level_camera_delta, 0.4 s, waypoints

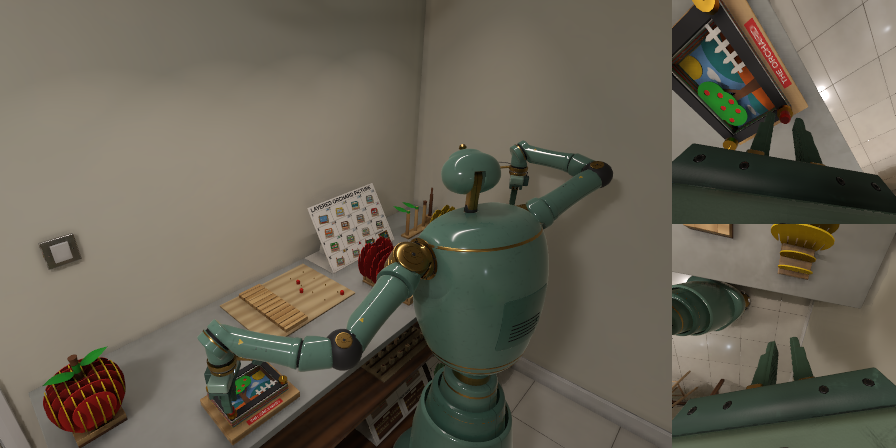R 713 663 1544, 0 100 0, 37 0 93, 18. L -288 850 727, 0 100 0, -4 0 -100, 26. Base. Camera 952, -1 44 90, 100 2 0

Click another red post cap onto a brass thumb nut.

R500500500 L514469571500498499500 B500500500
